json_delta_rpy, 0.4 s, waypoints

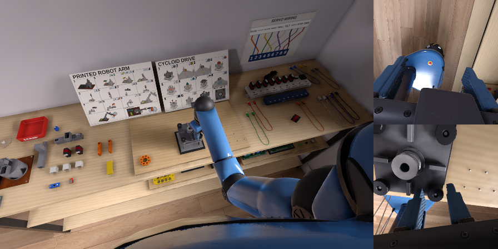R 510 -196 985, 0 0 -100, 32 -95 0, 36. L 102 547 1013, 0 1 -100, 100 -8 0, 94. Base. Head -15 57. Camera 98 -18 1758, 53 -14 -84, -26 -97 0

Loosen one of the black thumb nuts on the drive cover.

{"right": {"position": {"x": -0.5, "y": 0.8, "z": -4.9}, "rotation": {"roll": 0.1, "pitch": -0.1, "yaw": 0.0}, "grip": 0.00}, "left": {"position": {"x": 0.1, "y": 0.2, "z": -0.2}}, "base": {"forward": 0.0, "left": 0.1, "turn_left": 0.0}}
